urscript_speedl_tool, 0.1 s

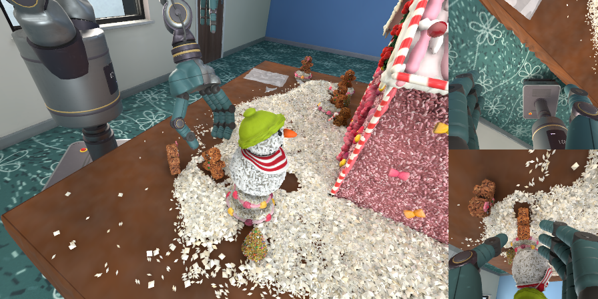R -32 410 581, 27 90 -34, 79 0 62, 77, tips 0 -54 232, 37 51 235, 0 51 234, -37 52 235. L -69 223 1472, 0 100 0, 17 0 -98, 202, tips 0 120 232, 37 -117 234, 0 -117 234, -37 -117 234. Camera 1307, 4 62 78, 100 -6 0

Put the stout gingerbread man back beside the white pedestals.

speedl(in_tool([0.059, -0.024, -0.201, 0.00, 0.00, 0.00]), a=5) # right
rq_move(150) # right
set_thumb([0.000, 0.015, 0.000]) # right
set_index([0.000, -0.026, 0.000]) # right
set_middle([0.000, -0.023, 0.000]) # right
set_ring([0.000, -0.024, 0.000]) # right
speedl(in_tool([0.000, 0.000, 0.000, 0.00, 0.00, 0.00]), a=5) # left
rq_move(0) # left
set_thumb([0.000, 0.000, 0.000]) # left
set_index([0.000, 0.000, 0.000]) # left
set_middle([0.000, 0.000, 0.000]) # left
set_ring([0.000, 0.000, 0.000]) # left
